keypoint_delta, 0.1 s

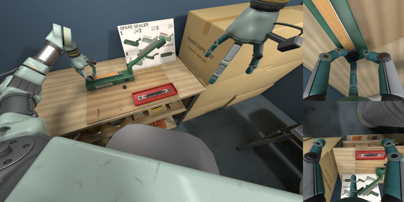R 239 215 284, 0 100 0, -98 0 21, 142, tips 0 -82 147, 71 41 147, -71 41 147. L -396 448 492, 0 100 0, 37 0 -93, 34, tips 0 25 146, 22 -13 147, -21 -12 147. Base. Camera 544, 0 83 56, 100 0 0

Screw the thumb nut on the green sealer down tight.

R500500500500500500500500500 L500500500497500509504500490t500495500i495503499m504503500 B500500500
